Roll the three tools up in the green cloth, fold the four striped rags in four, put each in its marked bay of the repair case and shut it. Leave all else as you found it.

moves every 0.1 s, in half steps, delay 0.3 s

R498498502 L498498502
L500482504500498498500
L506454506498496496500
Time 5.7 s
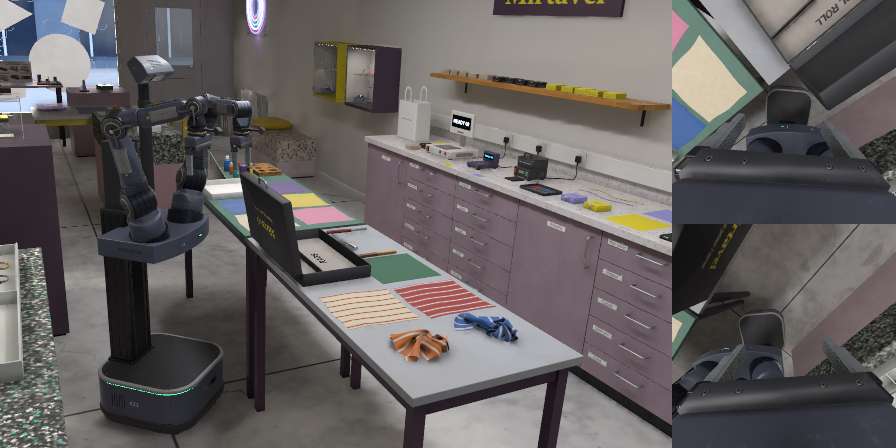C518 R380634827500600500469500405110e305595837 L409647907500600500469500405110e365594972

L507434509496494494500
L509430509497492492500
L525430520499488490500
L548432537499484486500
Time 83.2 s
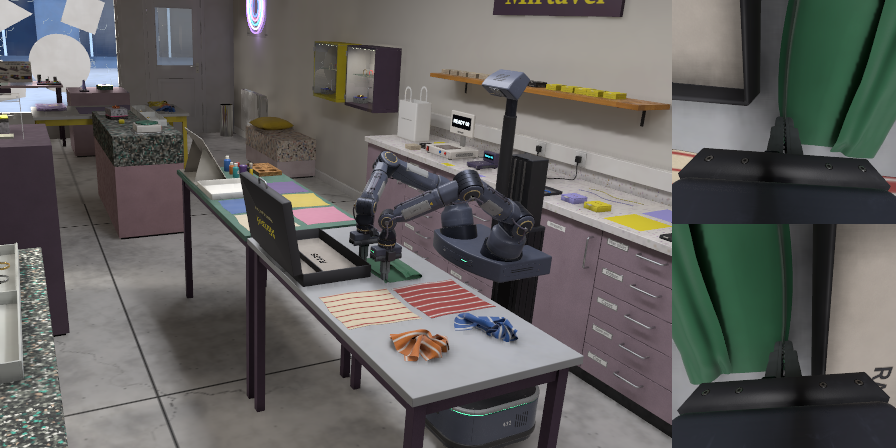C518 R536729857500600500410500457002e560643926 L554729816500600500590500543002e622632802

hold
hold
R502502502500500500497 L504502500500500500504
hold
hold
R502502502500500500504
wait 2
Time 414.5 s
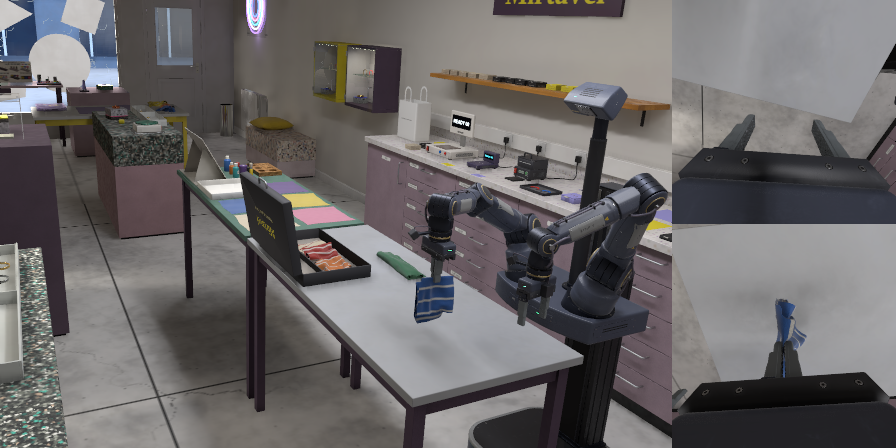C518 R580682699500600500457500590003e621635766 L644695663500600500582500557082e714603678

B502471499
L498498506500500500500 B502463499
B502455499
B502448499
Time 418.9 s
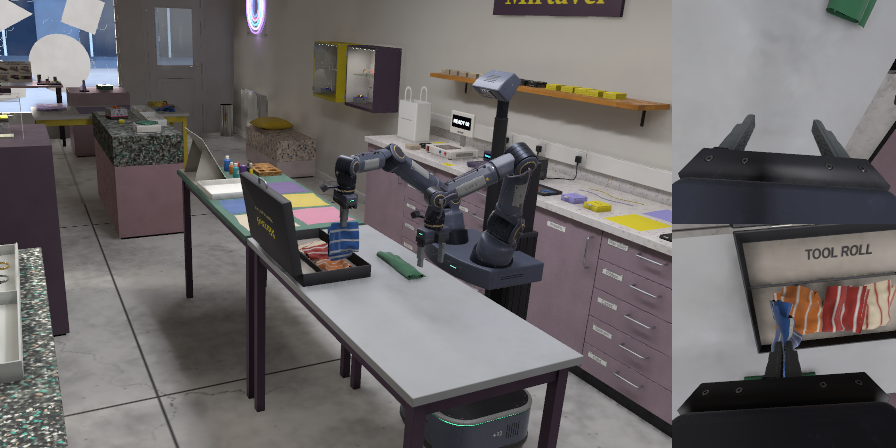C518 R513682830497600506458493591003e561627890 L588695769500600500583500556082e659604782

R472498558504500502500e490500533
R477500551504500502500
R481498545504500502500
R488498533
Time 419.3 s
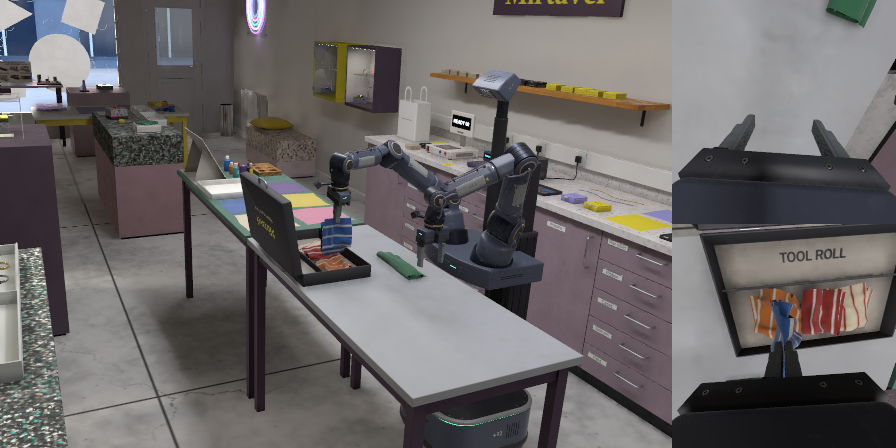C518 R507682843495599510458489590003e559625898 L588695768500600500583500556082e659604782

R491498521502500500500
R495498512
hold
hold
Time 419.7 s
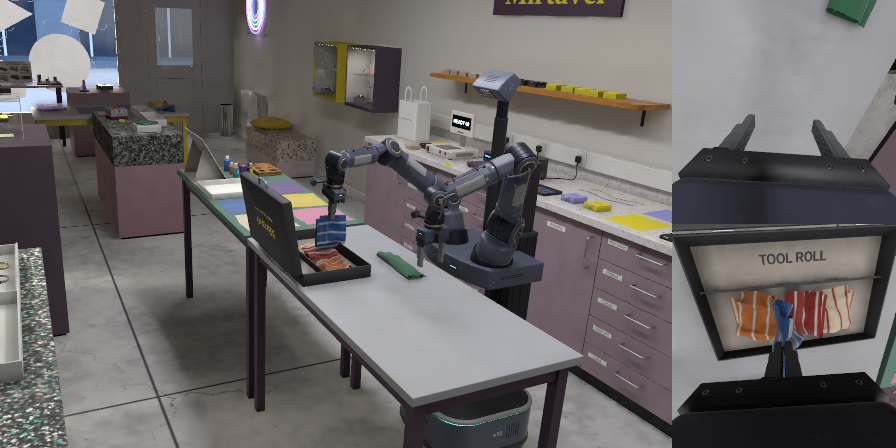C518 R502682852494599512458487590003e559624903 L588695769500600500583500556082e659604782

hold
hold
hold
hold
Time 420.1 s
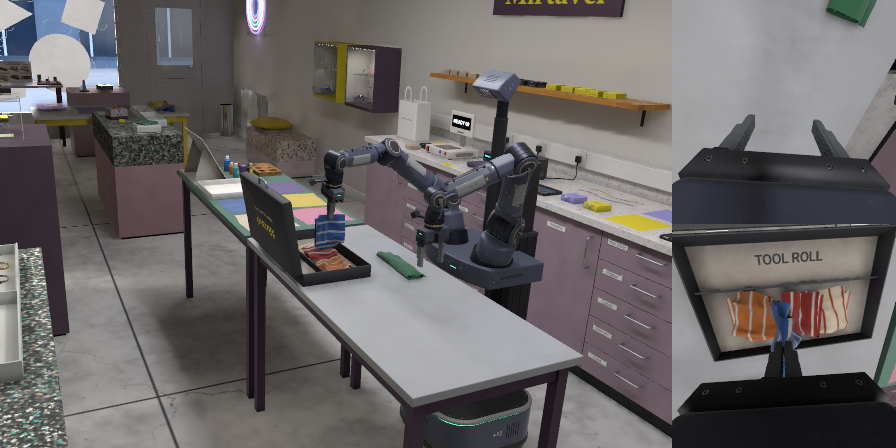C518 R501682853495599513458486590003e558625903 L588695769500600500583500556082e659604782

hold
R502504500508500505500
R504512498515500509500
R506518494525498512500
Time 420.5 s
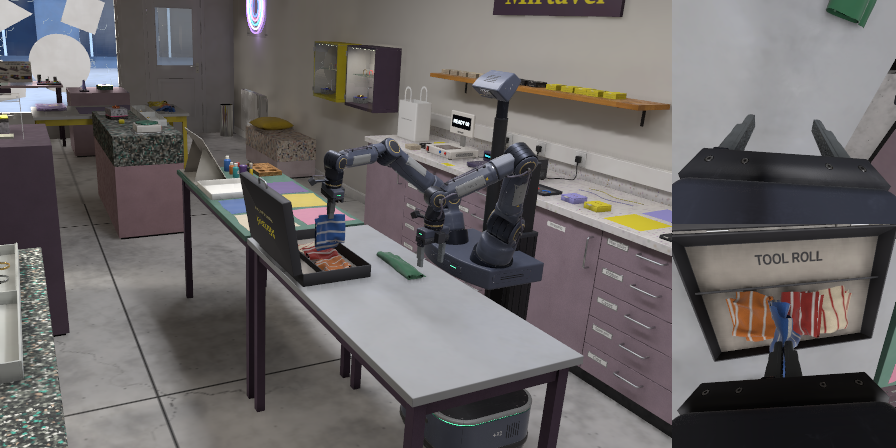C518 R501682853495599513458486590003e558625903 L588695769500600500583500556082e659604782

R506522494531500514500
R507524490533500516500
R509528489531500516500
R509530487531500516500
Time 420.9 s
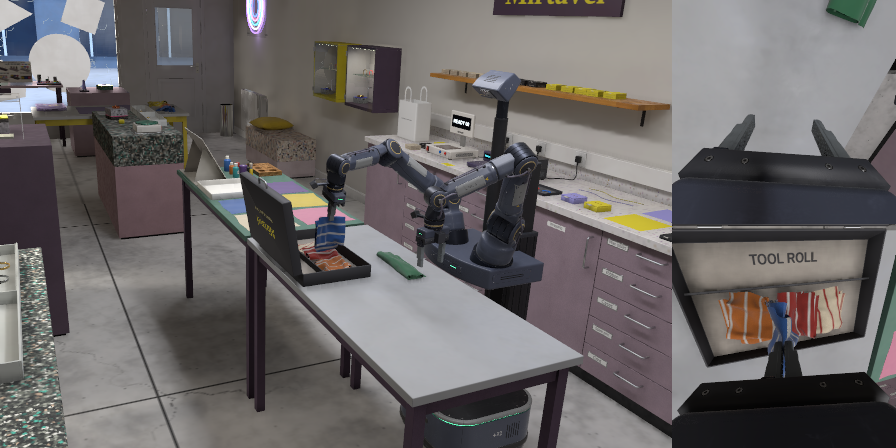C518 R502684852490597523459475588003e559625899 L588695769500600500583500556082e659604782

R509532485531500516500
R509530483527500514500
R511530483523500512500
R511532483521500509500
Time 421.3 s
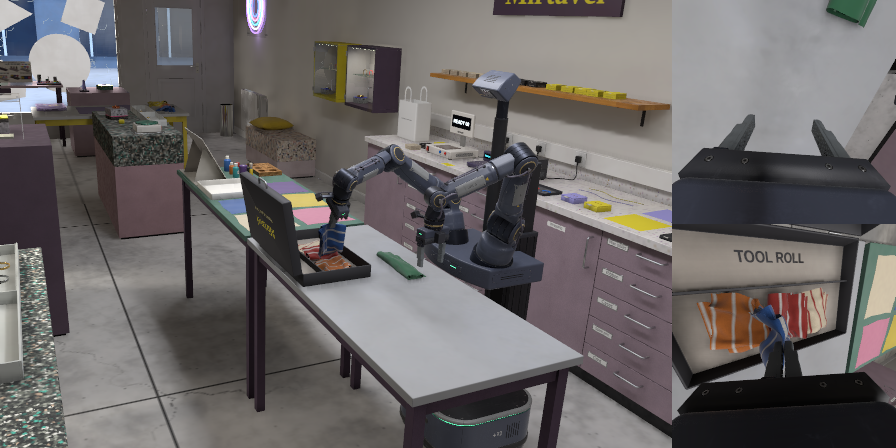C518 R503690850479587544463451579003e561629887 L588695769500600500583500556082e659604782

R511532481517500509500
R513532479514500507500
R513530479512500505500
R514530477508498505500
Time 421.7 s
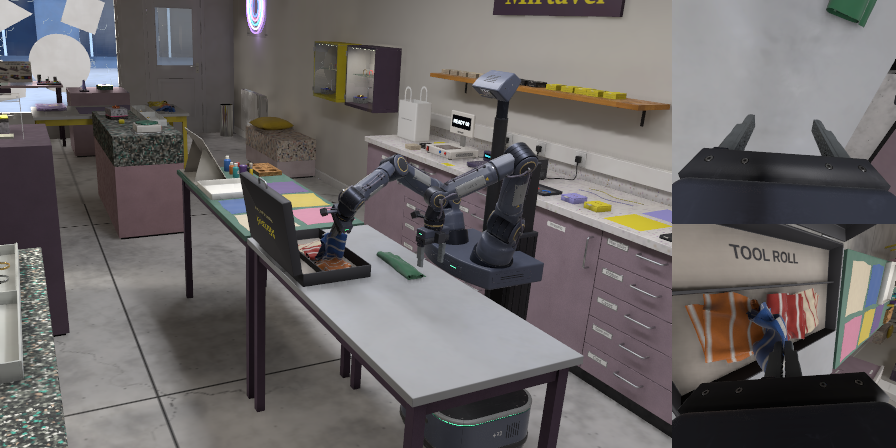C518 R505697846472576559468435568003e564636875 L588695768500600500583500556082e659604782

R514532477
R514532477
R516532475
R516532473498500498500
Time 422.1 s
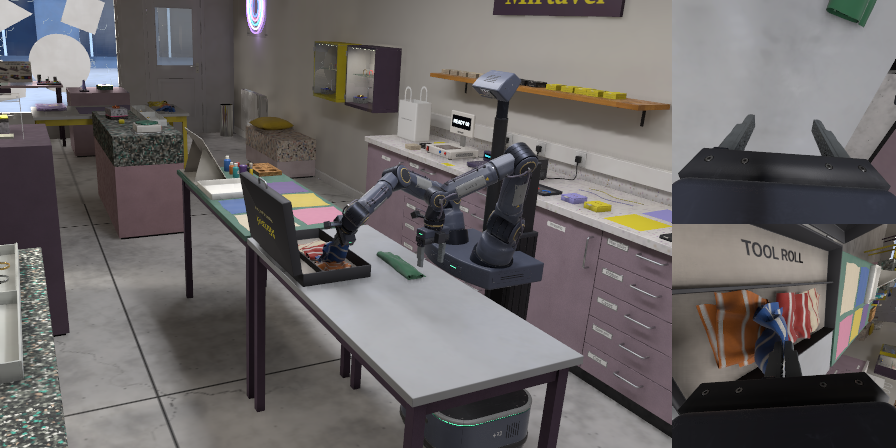C518 R507704840469569566470428562003e566644867 L588695768500600500583500556082e659604782

R516530473496500498500
R516530471494500498500
R516530473492500497500
R516528475492500497500
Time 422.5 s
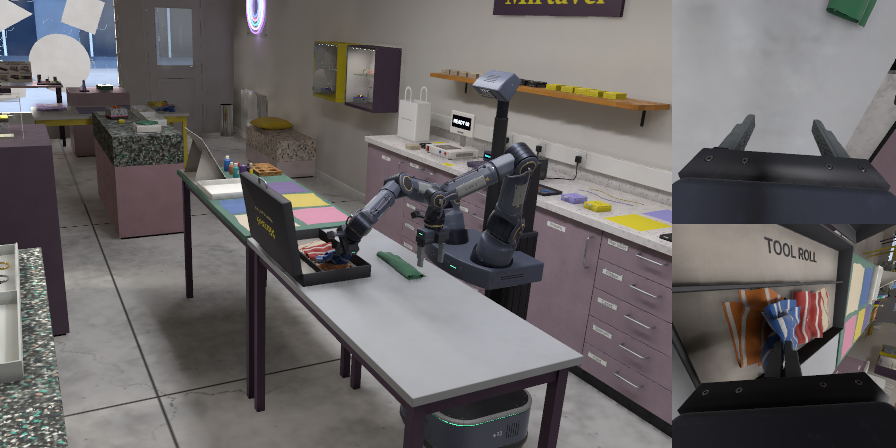C518 R510711834469569565470428562003e567651861 L588695768500600500583500556082e659604782

R511524479494500498500
R511518483496500498500
R509514489
R506506494498500500500
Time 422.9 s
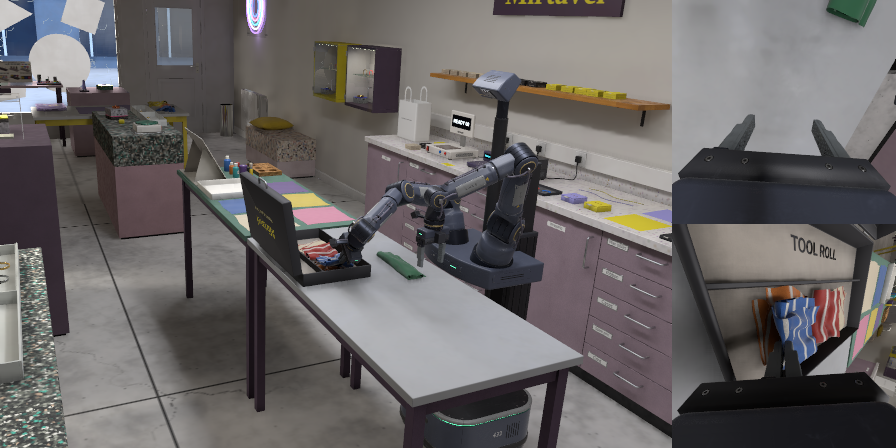C518 R513718828470573562469431566003e569657858 L588695768500600500583500556082e659604782

hold
hold
hold
hold
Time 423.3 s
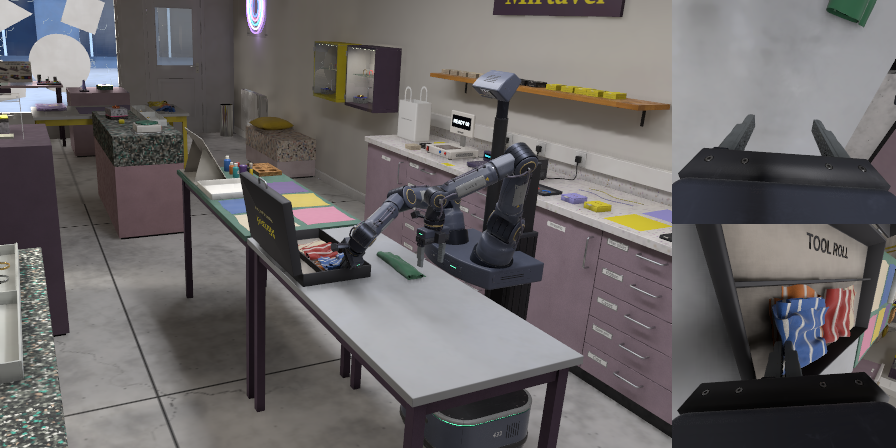C518 R515721825471574561468433567003e571661855 L588695768500600500583500556082e659604782

hold
R500498506
hold
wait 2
R502498504500500500527
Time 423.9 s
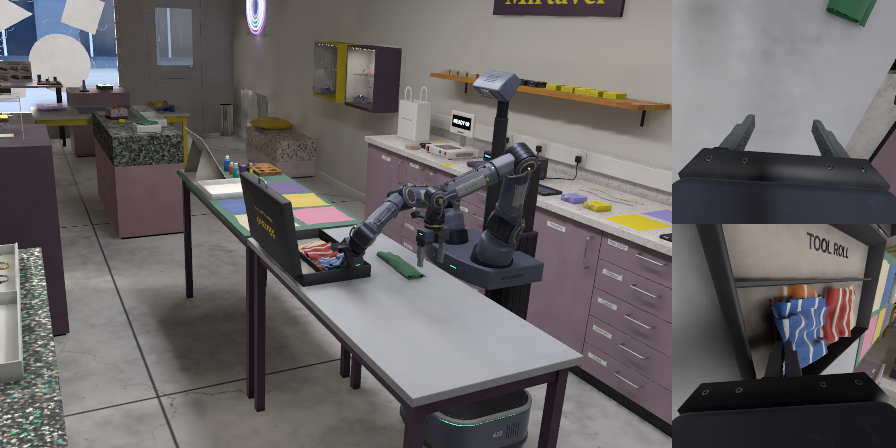C518 R515721825471574561468433567003e570661856 L588695768500600500583500556082e659604782

hold
hold
hold
hold
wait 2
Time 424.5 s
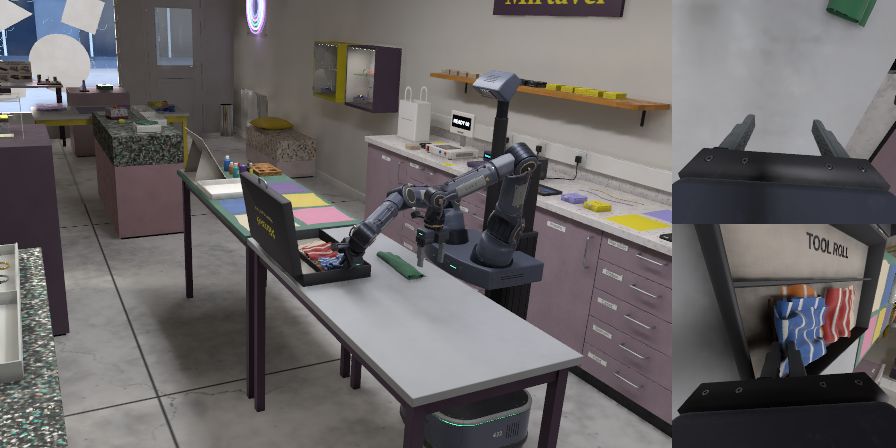C518 R515721825471574561468433567017e570660856 L588695768500600500583500556082e659604782

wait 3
R502498502
R506490494
R511478487
R513466481498500500500
R511460479496498498500
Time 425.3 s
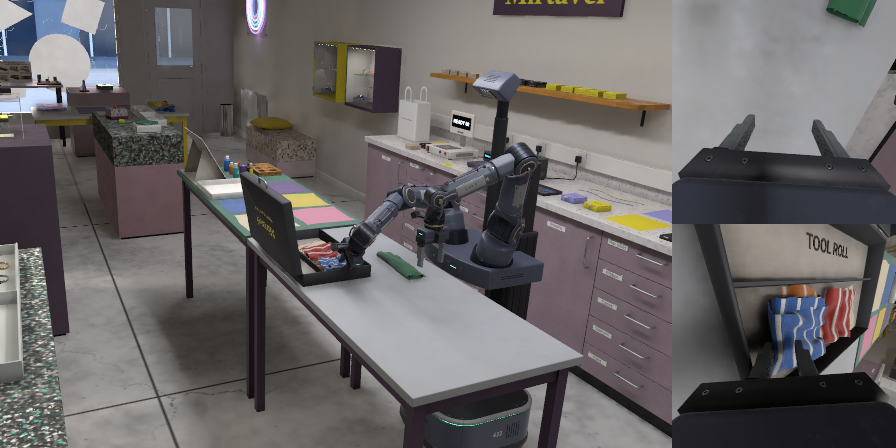C518 R515721825471574561468433567030e570660856 L588695768500600500583500556082e659604782

R509456485491494491500
R504454494485492487500
R498452504479490483500
R495458510477488480500e466438552
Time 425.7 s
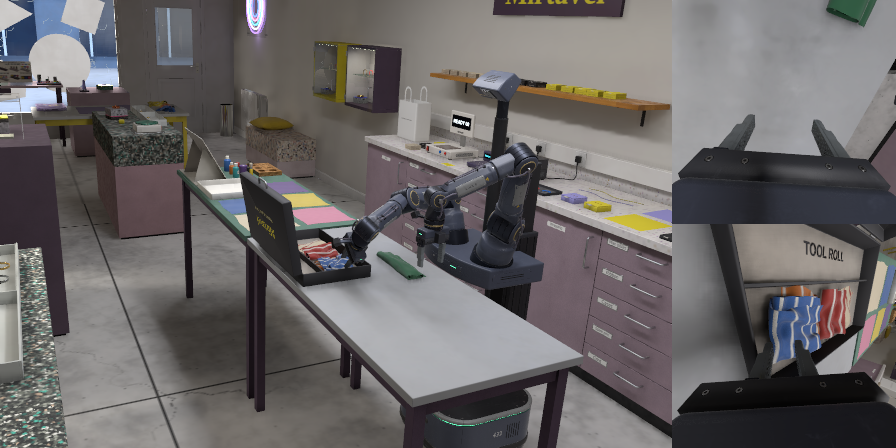C518 R517714820472576559466435568030e573662853 L588695768500600500583500556082e659604782

R493462514477488480500e466444558
R493466516477486482500e466450558
R493468516477486482500
R491470519477484482500
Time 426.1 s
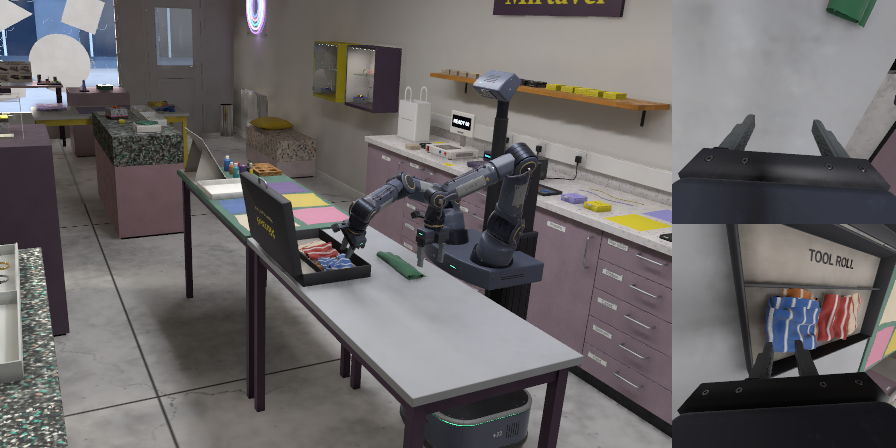C518 R516705820478587545453450573030e569649860 L588695768500600500583500556082e659604782

R489472521477484482500
R489474521477484484500
R489478521477482484500
R489480521477482484500
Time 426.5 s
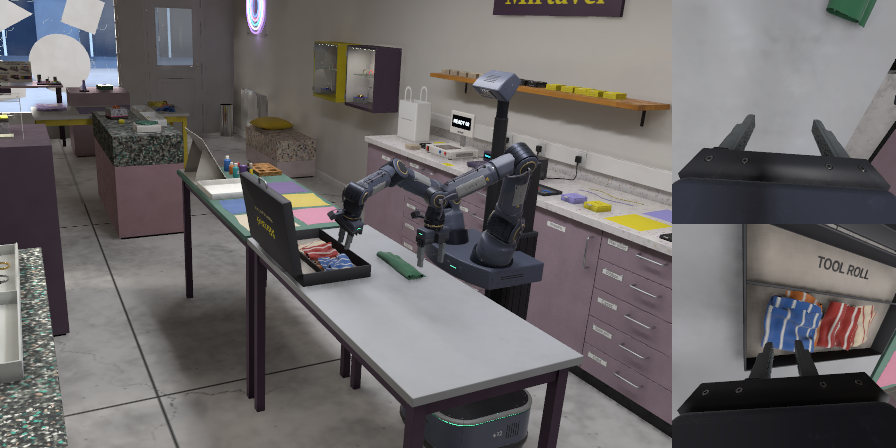C518 R514698823486595528440469574030e563639873 L588695768500600500583500556082e659604782

R491484521479484487500
R491486519483486489500
R493488516487490491500
R495490512488492493500
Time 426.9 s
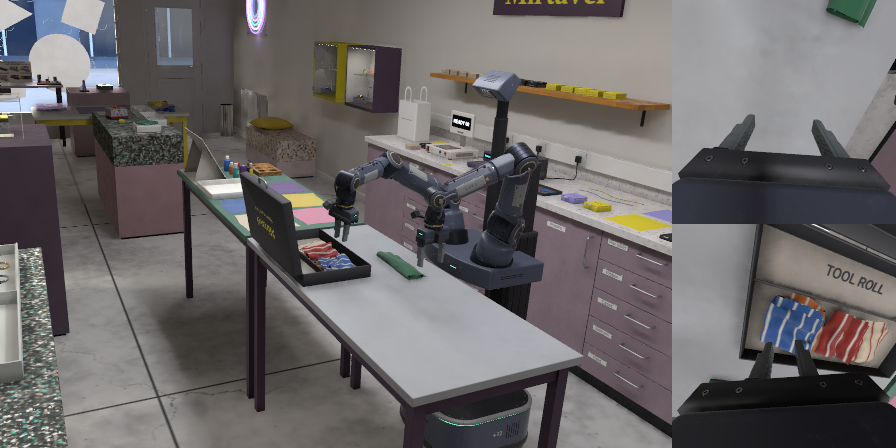C518 R511694827494599510429489569030e558634886 L588695768500600500583500556082e659604782

hold
R500496504
hold
R502498502
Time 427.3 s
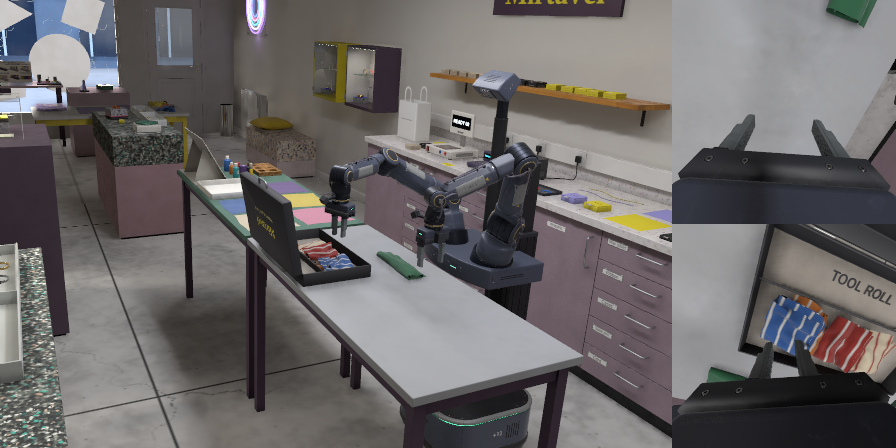C518 R510692830500600500423500564030e556633893 L588695768500600500583500556082e659604782

R504498504500498500540 L502498504500500500523
R517502513500492500540 L501502518
R530504524498482500540 L498506536500502500500
R544506537498474500540 L496508552500504500500
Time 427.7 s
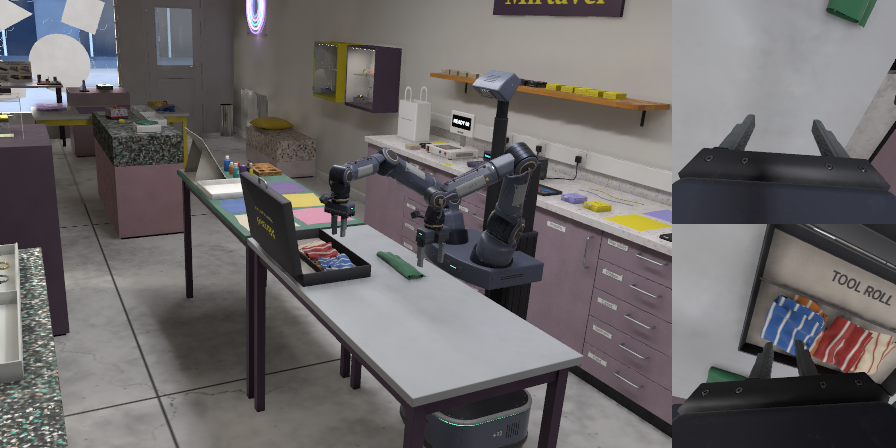C518 R510692830500600500423500564030e556633894 L588695768500600500583500556082e659604782

R553506544500468500540 L498512562500506500500
R557508544500466500540 L496512566
R559508546500464500538 L495514570500504500500
R557508546500466498500e510480555 L495514568500506500500
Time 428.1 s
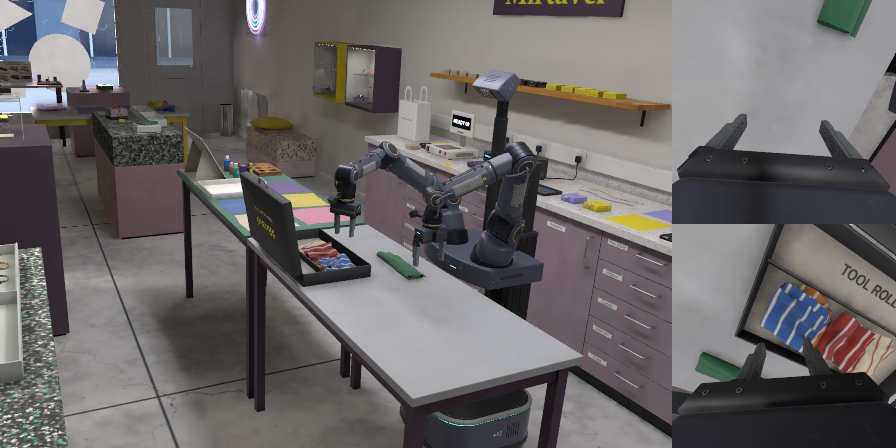C518 R517693835500600500415500552060e556628902 L587696776500600500584500555105e658603783

R557508544500466498500e511482551 L496512566500506500500
R557512544500466500500e513482547 L496512566500504500500
R561514544500464500500 L495514570500504500500
R561516546500464500500 L497514568500506500500
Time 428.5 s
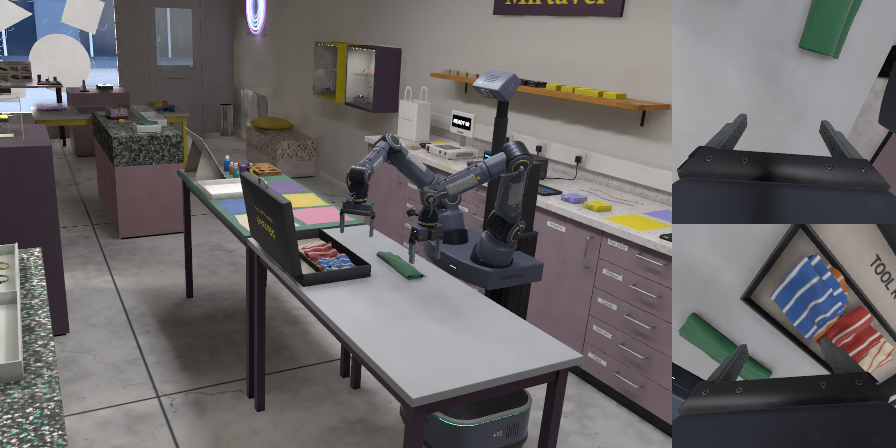C518 R529695844500600500404500529105e559621914 L586700790500600500586500551105e655603784

R559516544500466500500 L498512566
R559520542500466498500 L496512566500504500500
R561522542502466498500 L496514566502506500500
R561524544502466500500 L496514566
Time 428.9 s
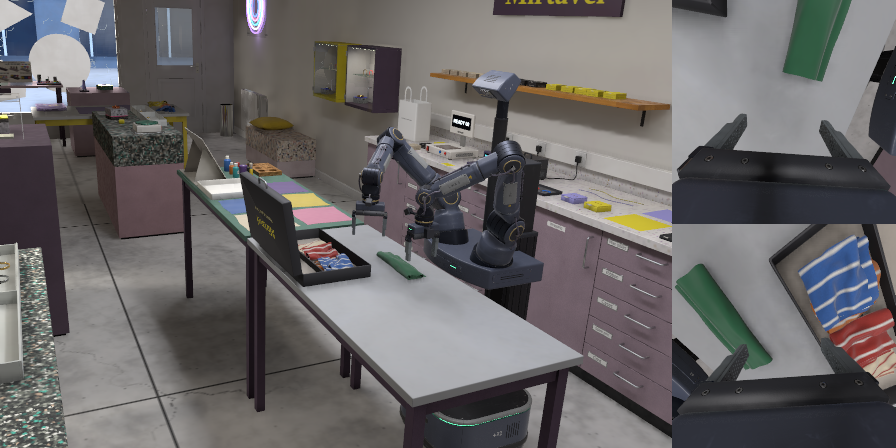C518 R541699854499600500400499503105e563617924 L585702804500600500588500548105e650603785

R559524542500466500500 L498512564500504502500
R556522538500468500500e514494531 L498512560500504500500
R548518531500474500500 L496510552500504500500
R538514527500478498500 L497508542500504500500
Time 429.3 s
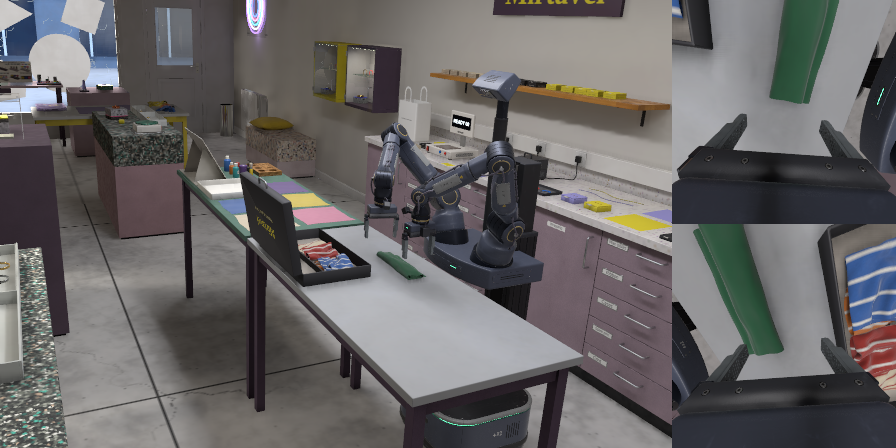C518 R554704863500600500403500477105e568613932 L584706818500600500589500546105e643604787

R531512520500484498500 L500506532
R519506511500490500500 L501502518
hold
hold
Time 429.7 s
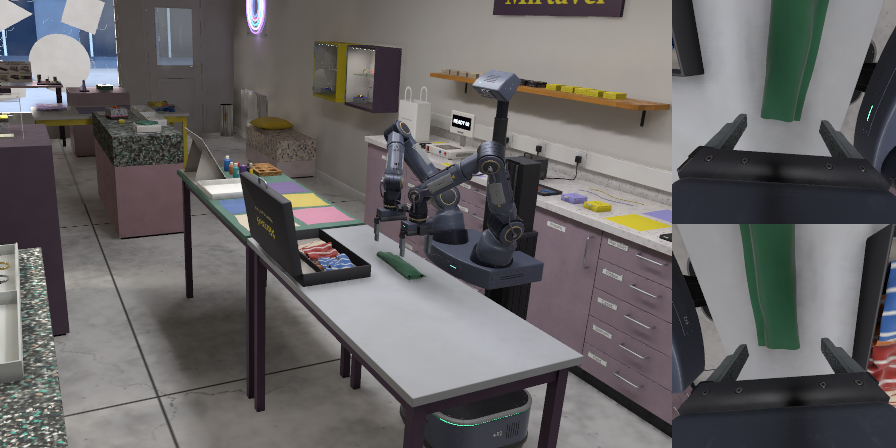C518 R563708869500600500408500460105e571612937 L583708829500600500590500543105e636605790

hold
L502500500
hold
R502500498
hold
